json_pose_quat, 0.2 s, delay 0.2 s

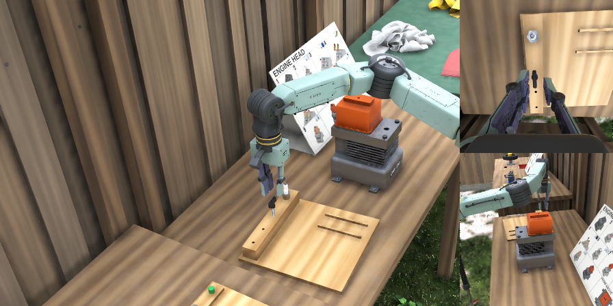R 597 399 137, 0 0 -100, -90 -43 0, 24. Base. Camera -440 1065 1088, 73 -39 -56, -53 -84 -11
{"arm": {"position": [0.597, 0.399, 0.137], "rotation": [0.003, 0.845, -0.535, -0.001], "gripper": 0.024}, "base": [0.000, 0.000, 0.000]}

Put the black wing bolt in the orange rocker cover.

{"arm": {"position": [0.596, 0.407, 0.132], "rotation": [-0.001, 0.856, -0.516, -0.002]}}
